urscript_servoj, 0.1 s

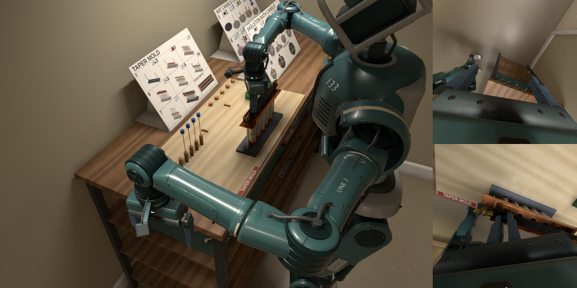R joints 98 48 -96 127 -86 87 60, 350 -159 1042, 1 -1 -100, 32 -95 1, 12. L joints 105 72 -95 89 -85 100 -77, 451 449 1108, 0 0 -100, 100 -8 0, 110. Torso joints 460. Base. Camera 202 853 1742, 21 -73 -65, -97 -23 -5
servoj([1.7138, 0.8443, -1.6726, 2.2219, -1.5044, 1.5220, 1.0428]) # right
rq_move(226) # right
servoj([1.8388, 1.2500, -1.6590, 1.5462, -1.4904, 1.7399, -1.3477]) # left
rq_move(0) # left
set_torso([0.460])
set_base([0.000, 0.000, 0.0000])

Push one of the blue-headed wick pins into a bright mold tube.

servoj([1.7136, 0.8440, -1.6723, 2.2211, -1.5033, 1.5224, 1.0540]) # right
rq_move(255) # right
set_base([0.000, 0.000, 0.0002])
